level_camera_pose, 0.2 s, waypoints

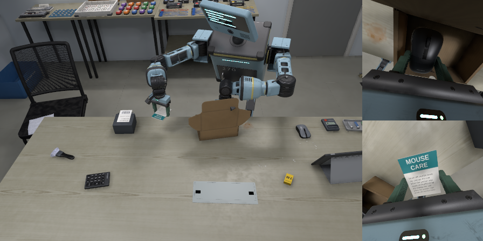R -176 1018 1234, -1 100 1, -88 -1 48, 75. L 185 1076 1232, 0 100 0, -99 0 -12, 57. Base. Camera 1169, -4 66 75, 100 6 0
R456755558499600501412499548075 L546769558500600500401500488057 B500500500

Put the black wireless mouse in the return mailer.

R456754559500600501412499548065 L546779557500600500401500488047
